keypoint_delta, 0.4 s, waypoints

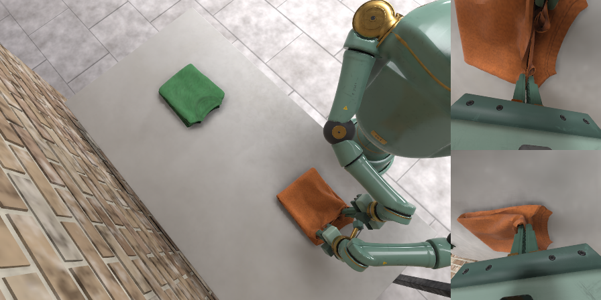R 364 1132 109, -43 90 5, 54 30 -78, 3. L 266 1134 33, -26 92 29, 55 39 -74, 5. Base. Camera 1979, -6 95 30, 100 6 0

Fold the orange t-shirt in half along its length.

R501501499513509486509504493 L512511485489494512485485517 B500500500
